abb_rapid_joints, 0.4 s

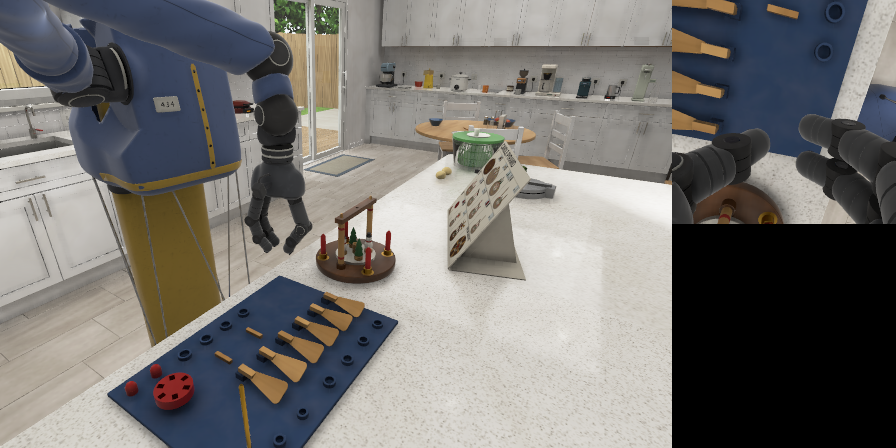R joints 116 28 -120 111 -67 17 -29, 701 -110 161, -4 -2 -100, -94 -33 4, 20, tips 0 -22 177, 15 20 178, -15 21 178. Torso joints 776. Base. Camera 1274 -556 530, -62 67 -42, 73 68 0
MoveAbsJ [116.0,27.6,-119.9,111.3,-67.4,17.1,-29.1], vmax, fine, tool0;
g_MoveTo 20.1;
Set_thumb [0.0,-22.2,176.7];
Set_index [15.2,20.3,177.7];
Set_middle [-15.2,20.5,177.8];
Set_torso [776.4];
Set_base [0.0,0.0,0.0];

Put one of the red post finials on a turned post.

MoveAbsJ [116.3,35.3,-125.0,112.7,-66.9,13.7,-40.2], vmax, fine, tool0;
Set_thumb [0.0,-22.6,176.7];
Set_index [15.2,20.7,177.8];
Set_middle [-15.2,20.9,177.9];
